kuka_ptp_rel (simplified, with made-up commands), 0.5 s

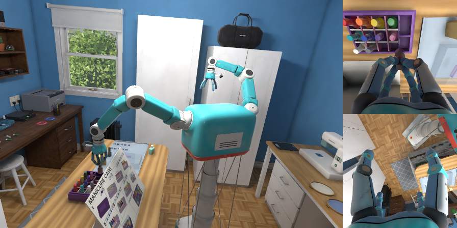R joints 131 53 -87 83 -48 104 151, 394 -141 524, 0 0 -100, 0 100 0, 126, tips 0 -73 123, 72 0 123, 0 72 123, -72 0 123. L joints 31 129 -98 94 -37 41 -37, 82 727 146, 0 0 -100, 94 33 0, 10, tips 0 11 124, 12 0 123, 0 -13 124, -12 0 123. Torso joints 564. Base. Camera -978 747 824, 87 -37 -33, -36 -93 8

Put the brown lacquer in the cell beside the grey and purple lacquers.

L: PTP_REL {A1 4.32, A2 -2.94, A3 -12.21, A4 -7.85, A5 10.30, A6 -0.28, A7 -14.40}
L: GRIP(0.0)
L: SET_thumb({thumb_x 0.0, thumb_y -1.3, thumb_z -1.1})
L: SET_index({index_x -2.2, index_y 0.0, index_z -0.9})
L: SET_middle({middle_x -1.0, middle_y 2.0, middle_z -2.0})
L: SET_ring({ring_x 1.0, ring_y 0.0, ring_z -1.0})
